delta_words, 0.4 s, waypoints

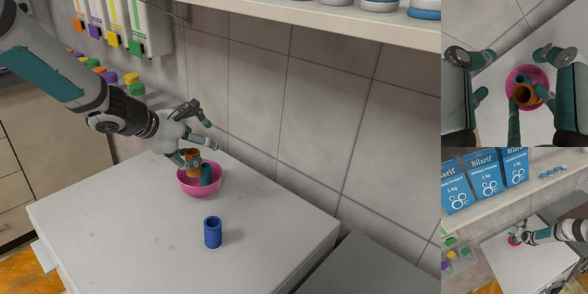R -63 422 642, 58 64 51, -48 77 -43, 71, tips 0 -53 147, 51 -17 147, 24 30 146, -23 31 147, -51 -16 147. Camera 1437, -1 56 83, 100 1 0

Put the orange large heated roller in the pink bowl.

R right 4 down 12 away 2 ccw 1 close 15t500500500i500500500m491499498r508498498l500500500
